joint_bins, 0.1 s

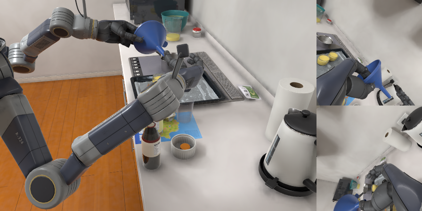R joints 94 52 -39 85 102 -68 59, 457 -514 381, 65 75 9, 73 -60 -32, 59, tips 15 10 125, 24 84 125, 7 84 125, -10 40 66, -22 39 60. L joints -31 68 -44 71 7 -59 120, 488 -354 391, 12 -95 -28, -99 -15 8, 0, tips 16 -39 124, 23 -52 125, 9 -51 124, -10 -43 56, -22 -42 51. Torso joints 633. Camera -144 -864 678, 68 48 -55, 57 -82 -1

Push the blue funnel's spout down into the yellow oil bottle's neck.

129 135 126 129 118 125 122 160 128 128 128 128 128 128 128 128 128 128 128 128 128 128 128 131 130 122 129 130 128 112 0 128 128 128 128 128 128 128 128 128 128 128 128 128 128 128 128
